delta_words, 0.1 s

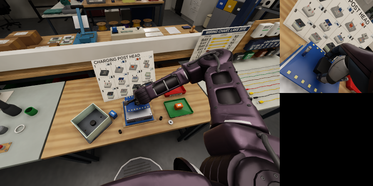R -18 509 345, 0 100 0, -21 0 98, 35, tips 13 14 104, 20 62 105, 6 62 105, -9 34 53, -17 33 48. Base. Head -13 52. Camera 642, 0 78 62, 100 0 0

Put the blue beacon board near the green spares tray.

R right 1 up 45 tipaway 0 close 15t501517496i499490498m499490497r500500498l501500498 B500500500
